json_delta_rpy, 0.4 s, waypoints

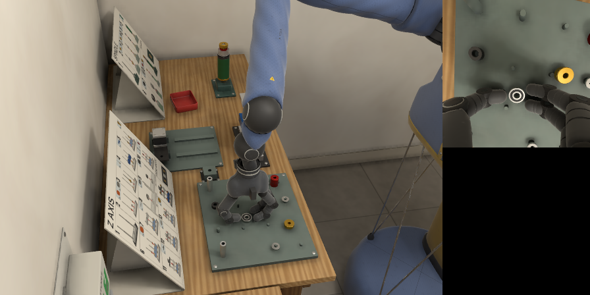R 755 103 6, -1 0 -100, -99 -12 0, 32, tips 0 -28 159, 15 26 160, -15 27 160. Base. Camera 961 933 976, -12 -76 -64, -99 16 0

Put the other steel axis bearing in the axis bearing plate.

{"arm": {"position": {"x": 0.2, "y": 0.0, "z": -0.2}, "grip": 0.12, "thumb": {"thumb_x": 0.0, "thumb_y": 5.1, "thumb_z": 0.1}, "index": {"index_x": 0.0, "index_y": -8.5, "index_z": 0.0}, "middle": {"middle_x": 0.0, "middle_y": -8.0, "middle_z": 0.8}}}
